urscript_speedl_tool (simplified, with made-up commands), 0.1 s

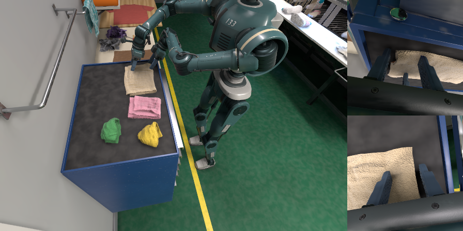R -222 661 889, -35 92 -17, -22 10 97, 49. L -113 659 910, -53 82 -21, 25 -8 -96, 49. Base. Camera 1639, 3 79 62, 100 -4 0

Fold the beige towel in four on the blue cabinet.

right: speedl(in_tool([0.000, 0.000, 0.000, 0.00, 0.00, 0.00]), a=5)
right: rq_move(142)
left: speedl(in_tool([0.001, -0.002, 0.013, 0.00, 0.00, 0.00]), a=5)
left: rq_move(142)
set_base([0.000, 0.000, 0.00])
